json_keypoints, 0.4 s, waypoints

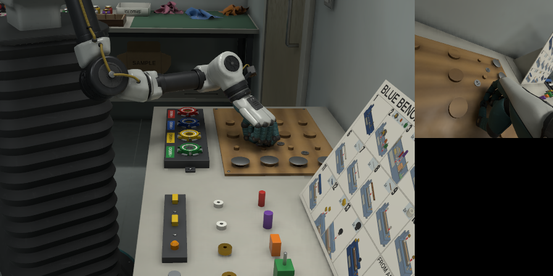R 387 -483 -4, 0 0 -100, 36 -93 0, 6, tips 17 31 106, 18 62 108, 7 43 70, -10 40 62, -21 39 56. Base. Camera -411 -1452 551, 50 77 -39, 84 -54 2
{"arm": {"points": [387.0, -482.6, 116.2, 382.8, -470.9, -3.9, 392.2, -495.3, -3.8], "thumb": [17.3, 31.4, 106.3], "index": [17.9, 61.8, 107.6], "middle": [6.7, 43.2, 70.4], "ring": [-9.8, 40.0, 62.2], "little": [-21.3, 39.2, 56.4]}, "base": [0.0, 0.0, 0.000]}

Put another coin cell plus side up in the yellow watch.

{"arm": {"points": [387.0, -482.6, 121.6, 383.3, -471.9, 1.5, 391.6, -493.8, 1.6], "thumb": [17.6, 32.4, 105.8], "index": [17.9, 60.2, 107.2], "middle": [6.6, 43.2, 69.2], "ring": [-9.8, 41.0, 61.3], "little": [-21.2, 39.7, 55.6]}, "base": [0.0, -0.1, 0.000]}
